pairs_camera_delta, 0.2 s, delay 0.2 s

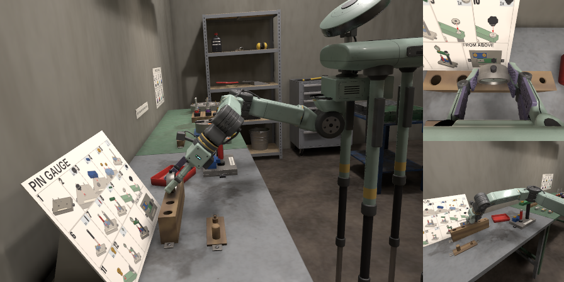R -117 123 939, -66 73 17, -2 -24 97, 55. Base. Camera 446, -7 -97 -25

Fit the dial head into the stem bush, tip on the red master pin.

position x=-2 y=-18 z=-4 rotation rx=-0.1 ry=+0.0 rz=+0.1 grip=-10 | base forward=+0 left=+0 turn_left=+0.0
